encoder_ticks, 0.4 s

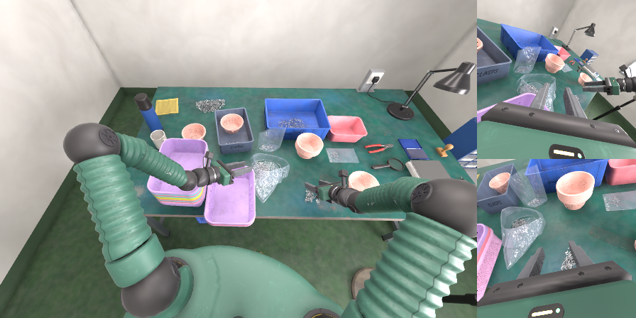R joints 19 49 6 114 115 27 25, 583 -196 138, 56 34 -75, 48 -87 -4, 58. L joints 47 52 32 131 115 44 10, 529 115 229, 67 -64 -38, -57 -77 29, 35. Torso joints 690. Base. Camera 103 21 916, 55 16 -82, 28 -96 0
2261,2600,2118,3343,3358,2357,2332,58,2586,2636,2416,3534,3354,2549,2157,35,690,0,0,2048

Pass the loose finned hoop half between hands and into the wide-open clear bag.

2203,2658,2094,3269,3451,2289,2324,58,2461,2720,2446,3526,3507,2539,2087,25,691,0,0,2048
